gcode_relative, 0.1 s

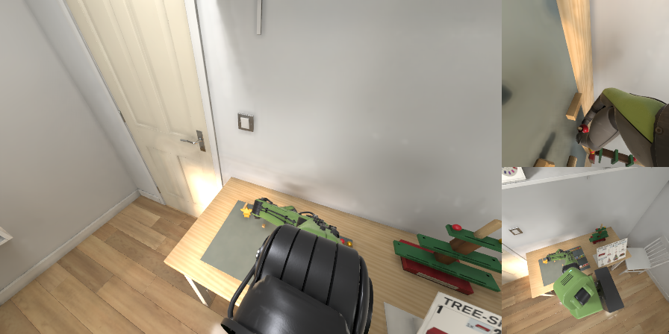R 125 -590 25, -81 11 -57, -14 -99 0, 7, tips 16 32 124, 15 62 126, 6 45 64, -10 42 58. Base. Head -60 39. Camera 92 -75 766, 39 -68 -63, -87 -49 0

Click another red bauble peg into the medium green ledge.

G91 G1 X-0.2 Y-0.4 Z-0.1 A0.1 B-0.1 C-0.1 S0.0
